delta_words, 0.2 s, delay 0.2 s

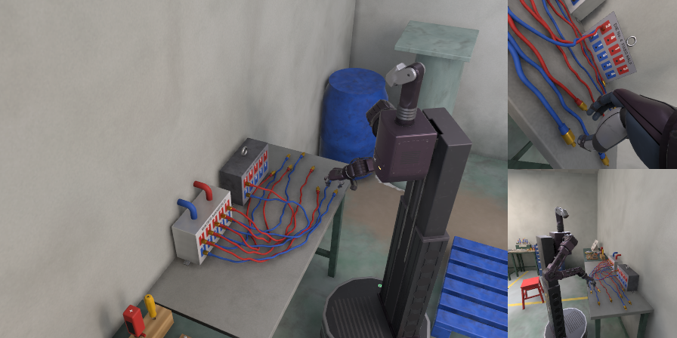R 325 1444 1693, 3 94 34, -94 -9 33, 34, tips 13 16 105, 20 63 106, 5 63 105, -9 34 55, -18 33 50. Base. Camera 1508, -2 62 78, 100 3 0

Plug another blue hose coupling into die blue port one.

R right 12 down 15 away 4 tipnear 2 cw 7 tipright 1t499501499i500501500m500500500r500500500l500500500
